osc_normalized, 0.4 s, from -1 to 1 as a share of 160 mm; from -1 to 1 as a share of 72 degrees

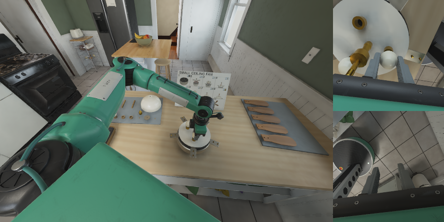R 241 -564 301, 0 0 -100, -2 -100 0, 38. L 493 70 155, 0 0 -100, -90 -44 0, 34. Base. Head 30 45. Camera 123 39 678, 61 35 -71, 50 -87 0

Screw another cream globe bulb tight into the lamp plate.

[0.000, 0.000, 0.000, 0.000, 0.000, 0.000, 0.31, 0.002, 0.001, -0.002, 0.003, 0.005, -0.036, 0.46, 0.000, 0.000, 0.000, 0.000, 0.000]
